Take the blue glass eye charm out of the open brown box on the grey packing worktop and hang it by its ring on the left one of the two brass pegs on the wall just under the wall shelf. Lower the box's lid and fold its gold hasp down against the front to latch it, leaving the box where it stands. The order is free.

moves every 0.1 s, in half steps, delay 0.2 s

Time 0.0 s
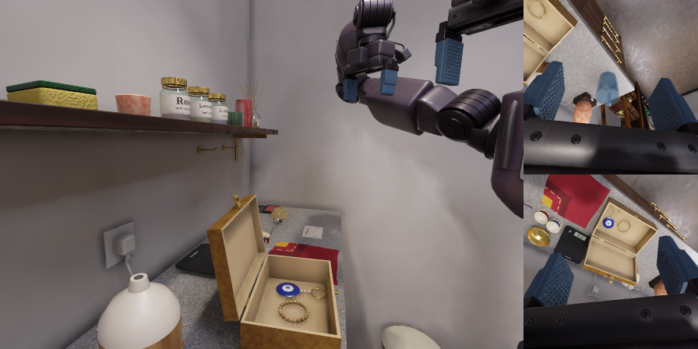C509 R560480407500600501547500412094e579458487 L564485323500600500549500413094e613457254

hold
R496504498502504502500
R493508491504510502500
R486516482507520507500
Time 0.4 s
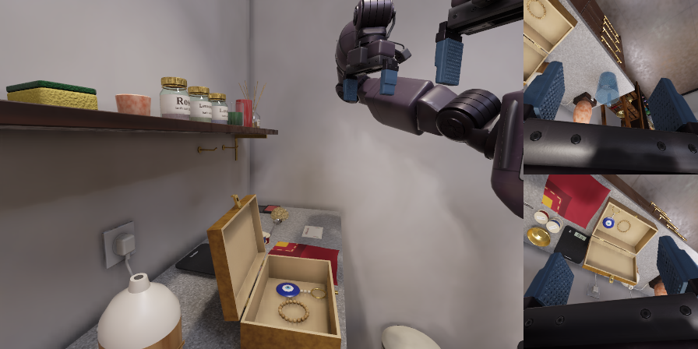C509 R560480407500600501547501412094e579458487 L564485323500600500549500413094e613457254

R477526475513532512500
R471532470514540514500
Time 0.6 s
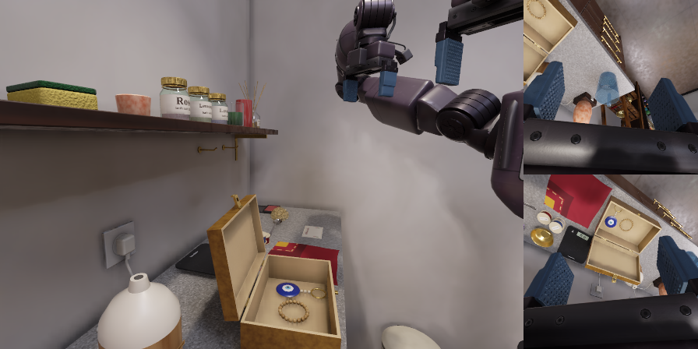C509 R559482405499600502543503410094e578457486 L564485323500600500549500413094e613457254

R469536470516542516500
R471538472516544518500
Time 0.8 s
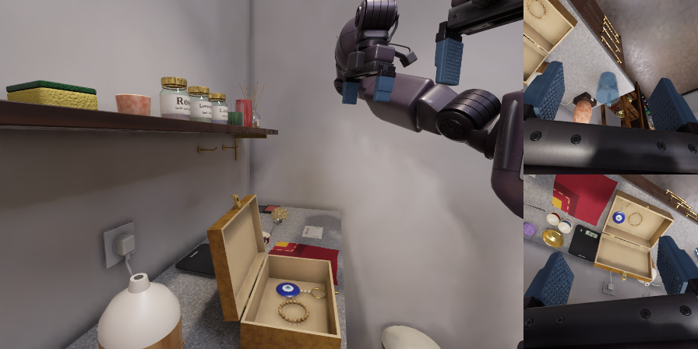C509 R557485403495600508530509405094e576454483 L564485323500600500549500413094e613457254

R471538476516544520500
R472538481516544522500e472464446
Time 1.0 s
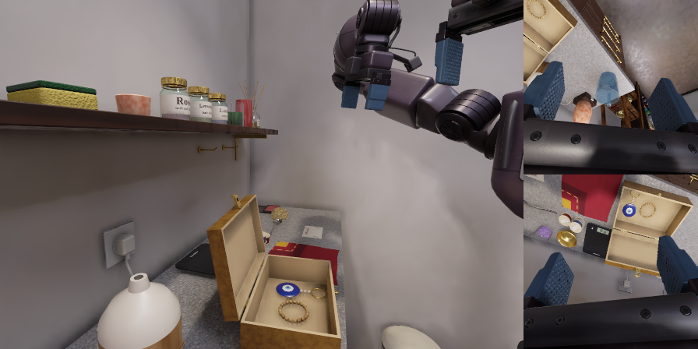C509 R553488400490598516514517402094e573450479 L564485323500600500549500413094e613457254

R472540483515544524500e474466445
R475540487515542524500e474472445
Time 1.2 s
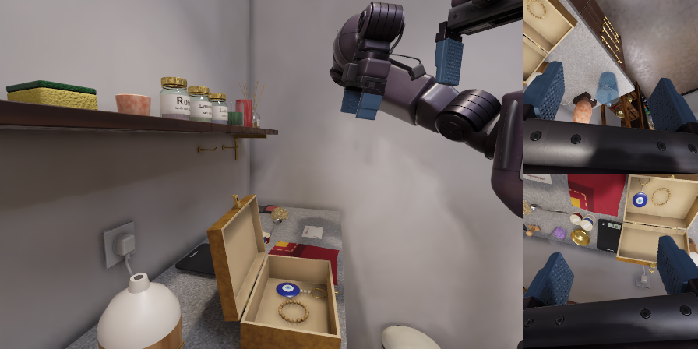C509 R550492397486596523497523403094e569446473 L564485323500600500549500413094e613457254

R477538491513540524500
R481530494512532520500
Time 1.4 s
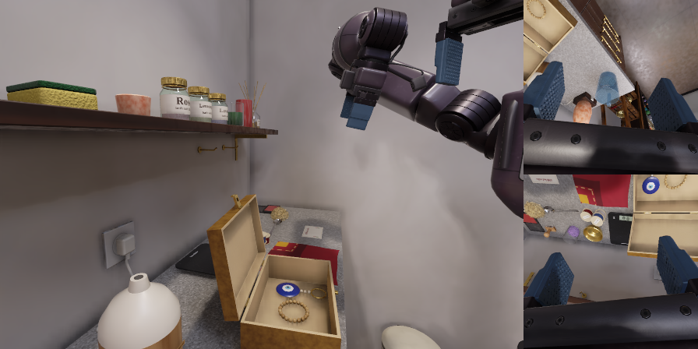C509 R547497396482593531479528406094e567442467 L564486323500600500549500413094e613457254

R486522496507522513500
R492512499503512508500
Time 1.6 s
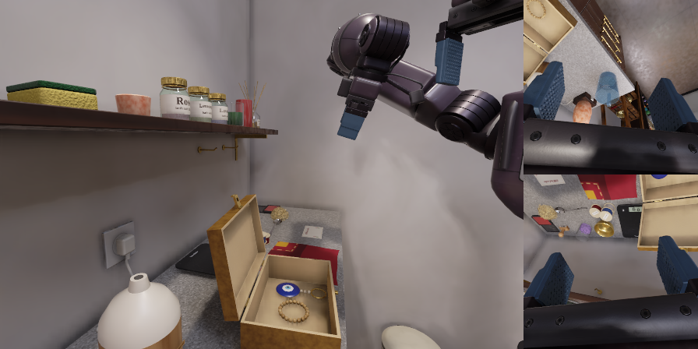C509 R545500395479590539464530412094e564440462 L564485323500600500549500413094e613457254

R498504500
hold
